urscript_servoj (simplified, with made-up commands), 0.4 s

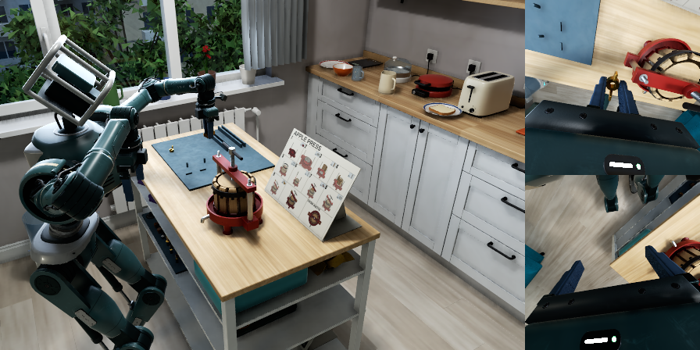R joints 127 48 -82 131 -48 99 -92, 249 -151 360, -1 0 -100, -1 100 0, 110. L joints 116 74 -98 108 -78 104 67, 395 372 288, 0 1 -100, 54 -84 0, 22. Torso joints 380. Base. Camera 631 -1225 1000, -1 87 -49, 100 1 -1
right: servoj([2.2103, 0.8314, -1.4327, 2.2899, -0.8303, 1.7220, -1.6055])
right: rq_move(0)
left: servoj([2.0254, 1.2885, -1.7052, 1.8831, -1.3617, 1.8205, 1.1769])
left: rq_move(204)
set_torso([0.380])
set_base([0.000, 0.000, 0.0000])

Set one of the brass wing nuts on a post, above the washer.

right: servoj([2.2102, 0.8325, -1.4324, 2.2901, -0.8300, 1.7218, -1.6060])
left: servoj([2.0274, 0.9751, -1.6426, 1.7071, -1.2753, 1.8389, 1.3183])
left: rq_move(255)
set_base([0.000, 0.000, -0.0001])
